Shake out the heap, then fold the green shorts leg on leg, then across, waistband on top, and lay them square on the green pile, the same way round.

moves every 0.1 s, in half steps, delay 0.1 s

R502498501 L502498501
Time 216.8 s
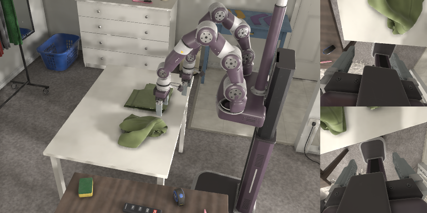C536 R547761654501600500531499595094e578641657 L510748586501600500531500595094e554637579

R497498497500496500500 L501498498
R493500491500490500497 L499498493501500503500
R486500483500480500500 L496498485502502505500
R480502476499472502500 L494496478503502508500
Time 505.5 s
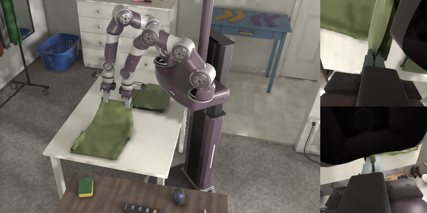C536 R431767630490599493479491403011e457644643 L463771622499600500521500598008e496654609

R495458461503500493500 L496460463
R494464458505500493500 L496466459
R492476457504500495500 L495476461
R492490457502500496500 L493490460
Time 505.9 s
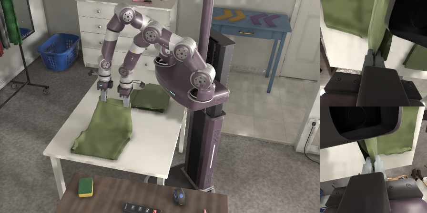C536 R429760622495600496479495402011e460640639 L461764614499600500521500598008e497648603

R492504457 L492504462
R492520457497500501500 L495520461
R494532458 L495530461499500502500
R494540458497500503500 L495538461
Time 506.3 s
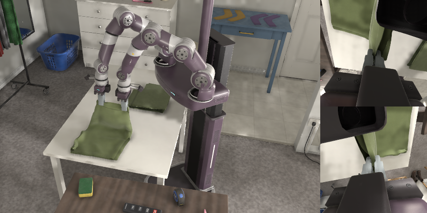C536 R427762613496600496479495402011e460643634 L459766606500600500521500598008e496648598

R492542457 L494540463
R492542457497500503500 L495540461500500504500
R494538458497500503500 L492536462
R494536458497500503500 L493534460
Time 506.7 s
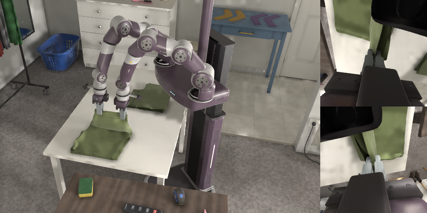C536 R425772604495600495479494402011e457652628 L458775598498600501521500598008e491654594

R494534458497500503500 L495532461499500502500
R491534459497500503500 L494532463
R491534459497500503500 L494532463498500504500
R491534459498500504500 L492532462
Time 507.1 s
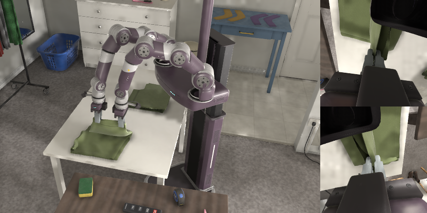C536 R423780596494600493479492403011e455660622 L456782590497600501521500598008e488660589

R494536458498500504500 L495532461
R494534458496500505500 L495532461501502503500
R492534457 L494532463
R491534459497500503500 L494532463498500504500
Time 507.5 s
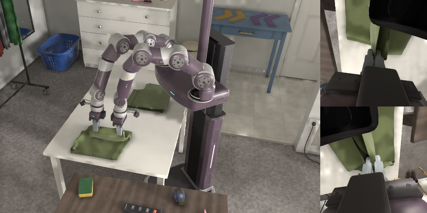C536 R422788587492599492479490403011e455670617 L454789582495600501522500598008e485667583

R491534459 L492532462
R493534460497500503500 L492532462
R494536458 L495532461499500502500
R491536459497500503500 L495532461500500504500
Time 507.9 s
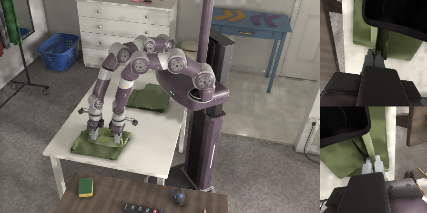C536 R420795578491599490479489403011e455680612 L452796574494600500522501598008e483674577

R491534459497500503500 L494532463
R493534460496500505500 L494532463
R493532460 L493530465499500502500
R494528467 L496524470
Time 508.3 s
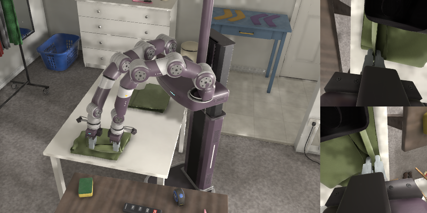C536 R418803570489599489479487403011e457692609 L451804566493600501522501598008e482681571

R495518476 L496516479499500502500
R498508488 L498508488
R499502497
hold
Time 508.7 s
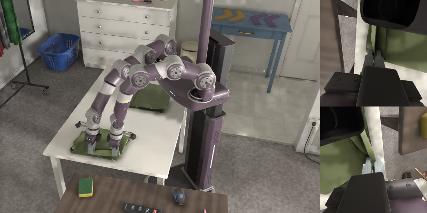C536 R417807565489599488479486403011e458701608 L450807562492600501521501598008e482686568

R501498503499500502500
hold
hold
R501498498497500501513 L503498499499500502516
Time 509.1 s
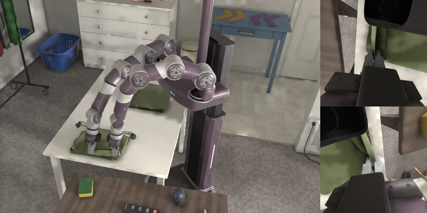C536 R417807565488599488480486403011e458701608 L450807562492600501522501598008e482686568

R499498497 L502500496
R499498497 L500500496
R500498496499500502500 L500498496
R500498496 L500498496
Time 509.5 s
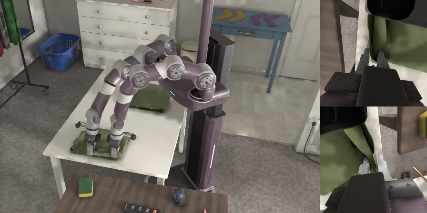C536 R416807564488598487480485403024e458702608 L450807561491600500521502598024e482686567

R500498496497500501500 L500500496
R500498489497500503503 L498500488500500500503
R499498482496500505500 L497498481500500500503
R496498479496500505497 L497498477
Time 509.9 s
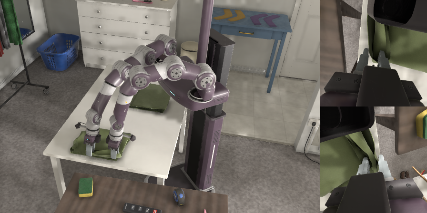C536 R416807562486598485480483404027e459703608 L449807559491600500521501598027e482686566

R496498479494500504500 L497498477500500500497
R498500480494500504500 L495498476
R498498480496500505500 L495498476
R498498480496500505500 L497500477
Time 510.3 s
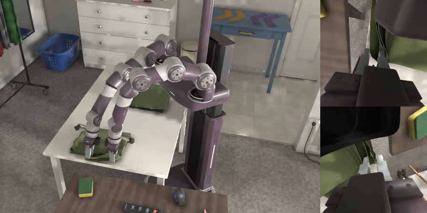C536 R415808557483597482480479404024e460705607 L448807554491600501521501598024e483687563

R497496481496500505506 L498496480499500502506
R498484488 L497484486
R499470493 L499470493
R500462496 L500464496
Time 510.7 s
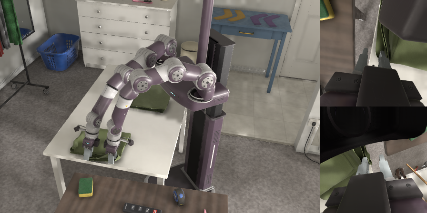C536 R414806554481596480481477405030e461708607 L447806550490600501522501598030e484687560

R503462499 L502462496
R503462499 L502462496
R501466498 L501466498
R503478499 L500478500
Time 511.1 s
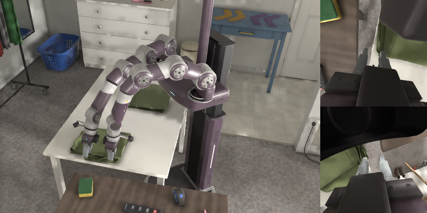C536 R414798553481596480481476405030e461700606 L447798549490600500522502598030e485680559

R502490501
L502498501
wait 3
R503498503
R502498505
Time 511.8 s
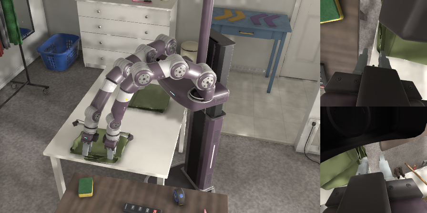C536 R414797553481596480481477405030e461698606 L447797549491600501522502598030e485678559

hold
hold
hold
R501492518500500500503 L504494515498500499500
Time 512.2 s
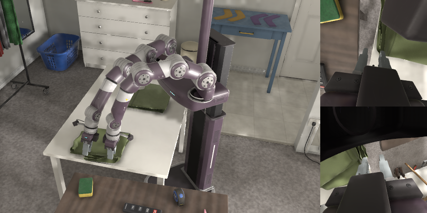C536 R414797553481596480481477405030e461697606 L447797549491600501522502598030e485678559

R501486539501502498506 L509488534496500500505
R501480564502502496500 L515482556491502501500
R500480581504502495503 L518480569489502500503
R499484589504502495500 L521484574492500499500
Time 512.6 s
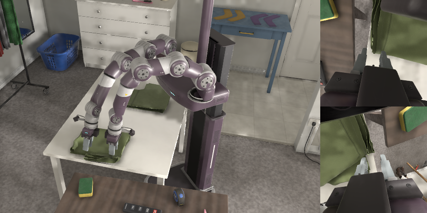C536 R414794562482597481480478405039e458690608 L449794557491599496522506597039e485675565

R497490588504502495500 L521490574492500499500
R495496587 L521496574493500497500
R495498587503500497504 L521498574494500498504
R495500589 L522502575494500498500
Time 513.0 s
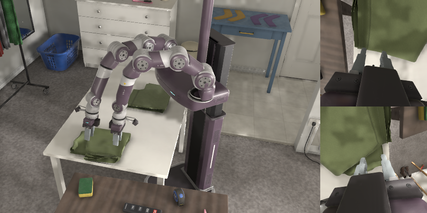C536 R413793580485597483478480405043e454680615 L453793572492599490523511597043e485671578

R495502589503502499500 L521502574494500498500
R495506587 L520504576495502496500
R495508587503502499504 L522508575495502496505
R493510588 L522512575497500497500
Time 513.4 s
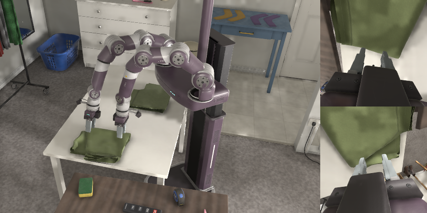C536 R411793598485598484477481405047e449676624 L456793588494599486524515596048e487672591

R493512586503500499500 L519514571497500497500
R495514572 L516514559497500497500
R498512551501500498500 L512510542498500499500
R502506527 L508506521
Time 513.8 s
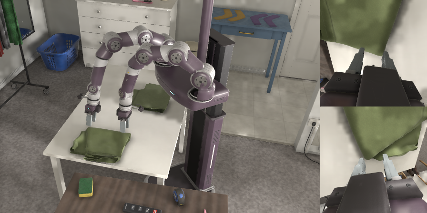C536 R409796614486598485477482404047e445676634 L459797602496598483524518595048e489676602

hold
R504498500502500501500
hold
hold
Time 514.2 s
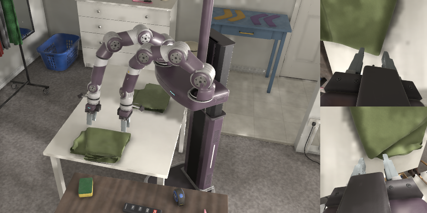C536 R409797616487598485476483404047e444677637 L460797603496598483524517595048e489677605

R502498501
hold
R503502499 L503502499
R505510498 L503512499
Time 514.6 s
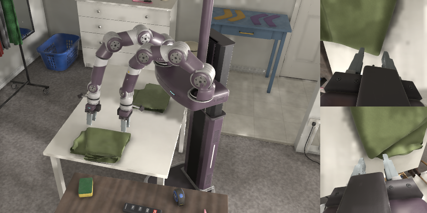C536 R409797617487598485476483404047e444677637 L460797603496598483524517595048e489677605

R505522498 L503524499
R507532499499502502500 L502534496500502500500
R508538497 L502538496
R508540497 L502540496
